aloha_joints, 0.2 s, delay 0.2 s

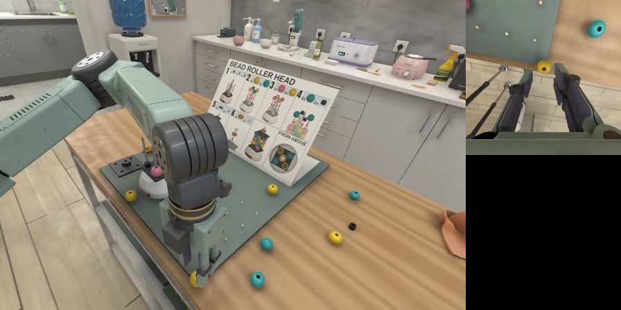R joints -6 111 79 116 66 91 -114, 461 -343 78, 0 1 -100, 4 -100 -1, 35. Torso joints 602. Base. Camera 300 -506 470, 69 44 -57, 57 -82 6
[-0.112, 1.934, 1.372, 2.016, 1.157, 1.590, -1.981, 0.29, 0.602, 0.000, 0.000, 0.000]

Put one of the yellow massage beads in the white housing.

[-0.116, 1.926, 1.377, 2.021, 1.166, 1.580, -1.975, 0.29, 0.602, 0.000, 0.000, 0.000]
